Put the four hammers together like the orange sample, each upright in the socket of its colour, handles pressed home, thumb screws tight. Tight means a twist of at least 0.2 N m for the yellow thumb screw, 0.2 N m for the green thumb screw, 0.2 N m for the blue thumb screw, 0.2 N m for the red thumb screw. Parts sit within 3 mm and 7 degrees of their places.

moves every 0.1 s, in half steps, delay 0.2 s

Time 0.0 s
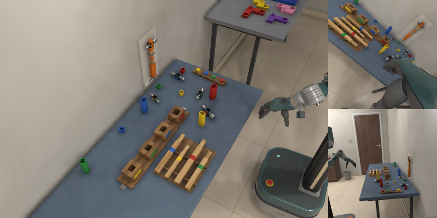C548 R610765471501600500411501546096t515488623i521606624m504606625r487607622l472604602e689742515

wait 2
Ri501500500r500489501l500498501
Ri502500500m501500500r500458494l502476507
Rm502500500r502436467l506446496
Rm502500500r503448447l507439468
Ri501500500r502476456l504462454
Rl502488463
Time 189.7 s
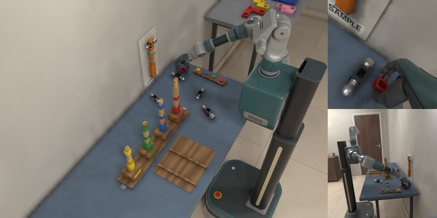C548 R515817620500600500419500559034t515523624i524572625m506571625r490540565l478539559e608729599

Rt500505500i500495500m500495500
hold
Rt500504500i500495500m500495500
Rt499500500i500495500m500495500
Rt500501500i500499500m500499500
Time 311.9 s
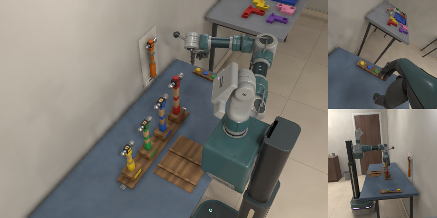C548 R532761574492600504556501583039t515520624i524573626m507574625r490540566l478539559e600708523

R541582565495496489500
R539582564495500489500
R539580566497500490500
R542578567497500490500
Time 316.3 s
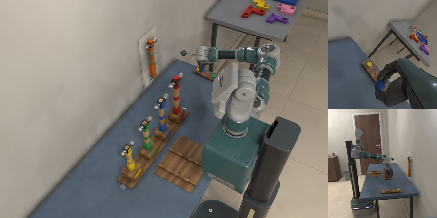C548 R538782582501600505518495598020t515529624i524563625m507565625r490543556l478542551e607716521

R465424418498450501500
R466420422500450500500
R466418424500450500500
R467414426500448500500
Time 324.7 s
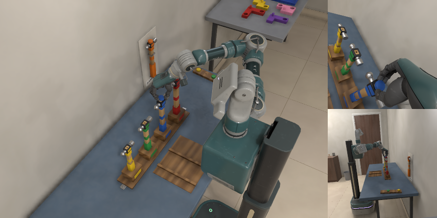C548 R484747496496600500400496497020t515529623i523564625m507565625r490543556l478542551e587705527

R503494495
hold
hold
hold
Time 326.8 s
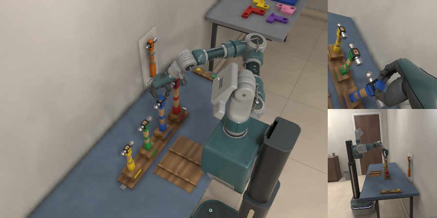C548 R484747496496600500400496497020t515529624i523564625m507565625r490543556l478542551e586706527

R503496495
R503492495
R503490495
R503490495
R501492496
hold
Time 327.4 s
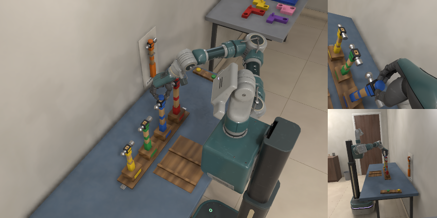C548 R484746496496600500400496497020t515529624i523564625m507565625r490543556l478542551e587706527

hold
hold
R499500496
R497502497
R495504497
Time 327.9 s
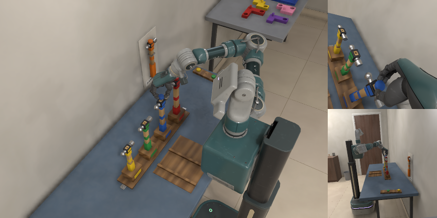C548 R484746496496600500400496497020t515529624i523564625m507565625r490543556l478542551e586705527

R498504499
R499504498
R501506498
R501506496
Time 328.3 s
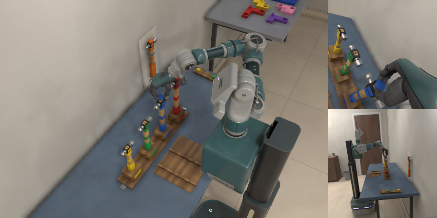C548 R483747496496600500400496497020t515529624i523564625m507565625r490543556l478542551e586706527

R499506496
R499506496
hold
R501504498
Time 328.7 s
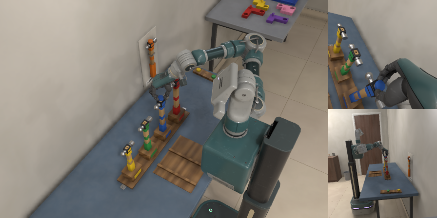C548 R483748496496600500400496497020t515529624i523564625m507565625r490543556l478542551e586706528

R501506498
R501508498
R499508496
R499510496
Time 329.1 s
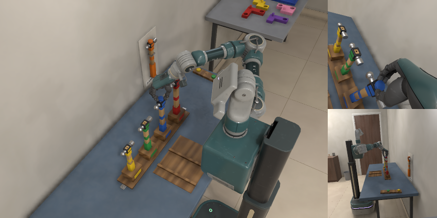C548 R483749496496600500400496497020t515529624i523564625m507565625r490543556l478542551e586706528

R501498498
R501498498
hold
hold
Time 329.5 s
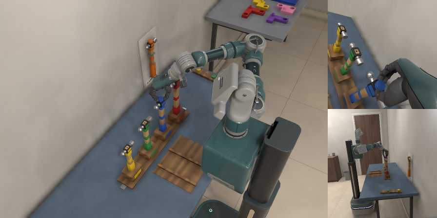C548 R483749496496600500400496497020t515529624i523564625m507565625r490543556l478542551e586707528

hold
hold
R499500498500522500500t502510498i500495498m499495498
R499500498500546500500i500494498m499494498
R501500496500570500500
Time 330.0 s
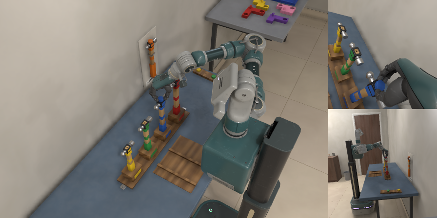C548 R483749496496600500400496498020t515529624i523563625m507565625r490543556l478542551e585706528

R501500496500588500500
R499500496498600501500m500495498
R497500497498606501500
R499500498500608500500
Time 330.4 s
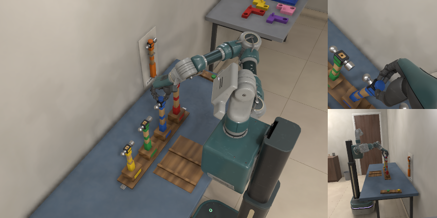C548 R484749496497600502414497550020t515529624i524563625m506564625r490543556l478542551e573702529

R501500496500608500500e381452477
R501500496499608498500e393420459
R501500496499608498500e407398443
R503500497499608498500e422394430
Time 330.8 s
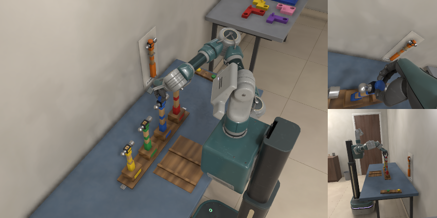C548 R483749496499600502483497598020t515529624i524563625m506564625r490543556l478542551e549691524

R504500499499610498500e435412429
R502500499500610500500e444454449
R501500498498608501500
R502500499498606501500
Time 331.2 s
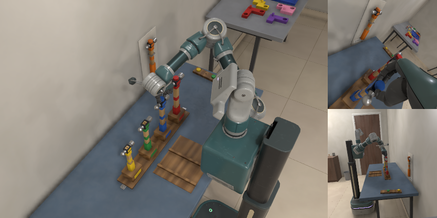C548 R484749496502600503550497587020t516529624i524563625m506564625r490543556l478542551e535674511

R501500498498606501500e479518500
R503500495500606500500
R503500495500606500500
R501500498498608501500
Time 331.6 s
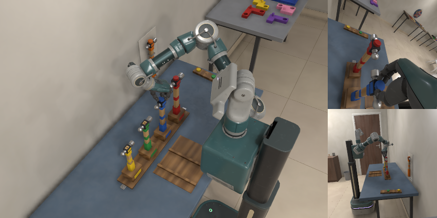C548 R484749496503600501596497526020t516529624i524563625m506564625r490543556l478542551e531677510

R501500498498608501500
R503500497498606501500
R503500495499606502500
R501500496499606502500e575526539
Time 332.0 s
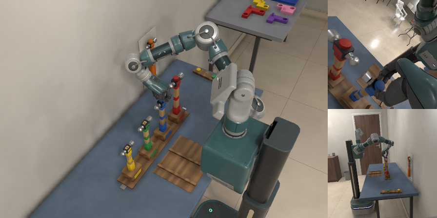C548 R484749496502600498582497443020t516529624i524563625m506564625r490543556l478542551e537680515

R501500496498604501500e585540543
R501498496498584501500
R501498496500556500500
R499500496500540500500
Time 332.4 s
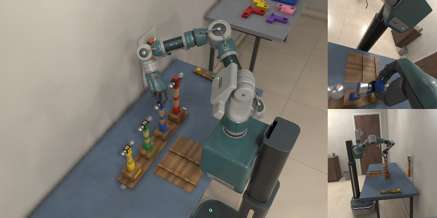C548 R484749496500600497529497404020t516529624i524563625m506564625r490543556l478542551e553686523

R499500496500536500500e536516511
R501498498498536501500e539522512
R501498498498536501500
R501500498501558502500
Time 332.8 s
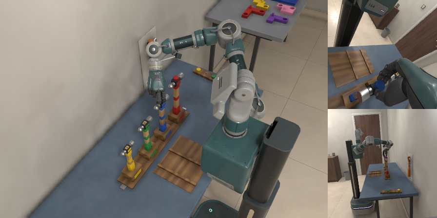C548 R484749496500600497499497400020t516529624i524563625m506564625r490543556l478542551e561688525

R501500496501586502500e581520507
R503498497498602501500
R501498498498602501500
R499498496499588502500e564500491
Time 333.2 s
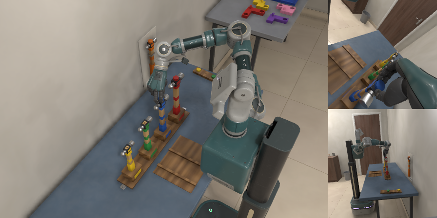C548 R484749496498600498452497412020t515529624i524563625m506564625r490543556l478542551e576690525

R498498494501568502500i499495499m500496499e540510495
R499498498500538500500t500504499i500498499m500498499
R500496500498506501500t500499500i500501500m500500499
R500496500499476502500m500501500
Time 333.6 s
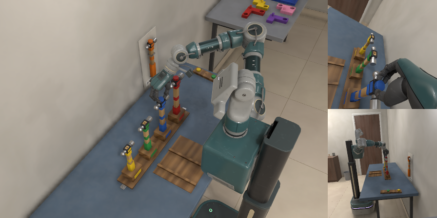C548 R484749496497600499412497453020t515529624i524563625m506565625r490543556l478542551e585690524

R501498498500456500500t500498500i500502500m500502500
R501498498502432499500t500498500i500502500m500503500
R499500498502410499500t500496500i500504500m500504500
R499500498502396499500t500495500i500506500m500505500r500499502l501498502
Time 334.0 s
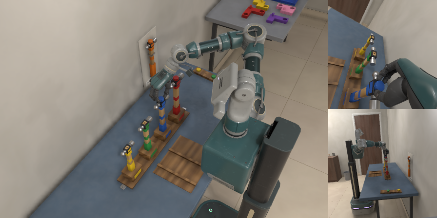C548 R484749496497600498429496430025t515526624i524565625m506567625r490543556l478542551e580693526

R499500496502392499500i500506500r500498506l500499502
R499498496502392499500r500499504l501498506
R501498496501392498500r500499503l500499503e395494488
R501500496501392498500r500500502l501498503
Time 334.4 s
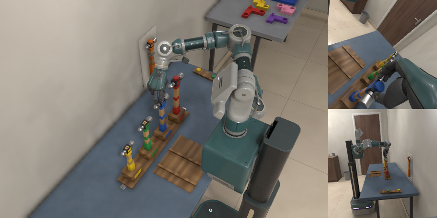C548 R484749496499600496487496401034t515522624i524571625m506571625r490541560l478541553e561694527

R499500496502392499500l500499503
R499500498502392499500r500500502
R501500498504394499500r500500502e426474467
R501500496504394499500r500500502l501500501e436446456
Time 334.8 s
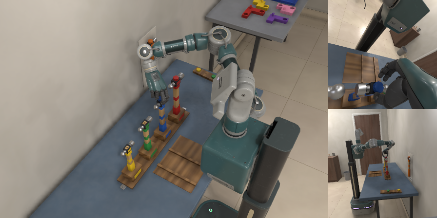C548 R483749496501600496561496421036t515522624i524572625m506572625r490541562l479539558e542694523

R501498496504392499500r500500502e449432450
R501498498504392499500e464436452
R502498499504392499500e480452464
R501498498502392499500r500499501
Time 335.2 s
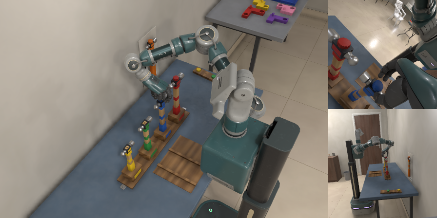C548 R484749496504600499599496487036t515522624i524572625m506572625r490541565l479539559e531681513

R501500498502394499500
R501500498502394499500
R501498496502394499500
R501498496502394499500
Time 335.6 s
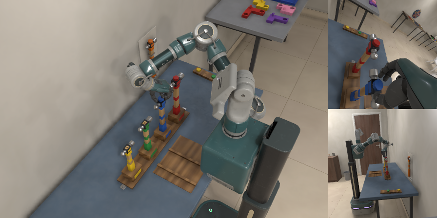C548 R484749496503600502580496560036t515522624i524572625m506572625r490540566l479539559e533677512

R501498498502394499500
R501498498502392499500e576502529
R501498498502392499500
R501498498502394499500
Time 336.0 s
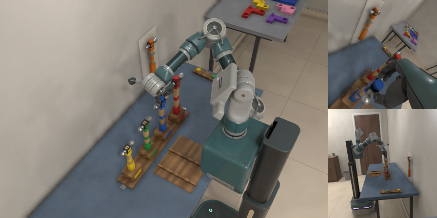C548 R484749496500600504514496599036t515522624i524572625m506572625r490540566l479539559e545677517

R499500498500394500500e618542536
R499500498500394500500
R501500498502394499500
R502500499502400499500
